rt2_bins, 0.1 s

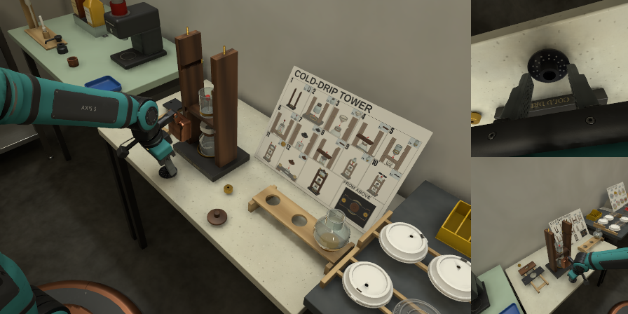R 566 -17 33, 24 -8 -97, 32 95 0, 45. Base. Camera -48 -600 804, 65 37 -67, 50 -87 0

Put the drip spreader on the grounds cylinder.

0 128 128 127 128 128 128 152 128 128 128
